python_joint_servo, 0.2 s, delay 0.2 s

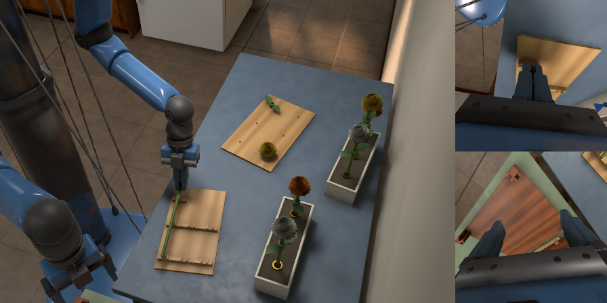R joints 0 0 112 0 -108 11, 441 -216 210, 7 0 -100, 20 98 1, 94. L joints 1 -25 105 17 -69 -63, 307 159 60, 19 -27 -94, 84 54 2, 7. Torso joints 845. Base. Camera 905 -324 1048, -44 50 -75, 75 66 0
right.servo_j([0.001, 0.000, 1.959, 0.001, -1.890, 0.199])
right.gripper.move(0.094)
left.servo_j([0.014, -0.442, 1.830, 0.291, -1.205, -1.092])
left.gripper.move(0.007)
torso.move(0.845)
base.move(0.000, 0.000, 0.000)

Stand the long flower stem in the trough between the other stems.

right.servo_j([0.002, 0.001, 1.958, 0.001, -1.889, 0.198])
left.servo_j([-0.156, -0.331, 1.974, 0.009, -1.423, -1.110])
left.gripper.move(0.000)
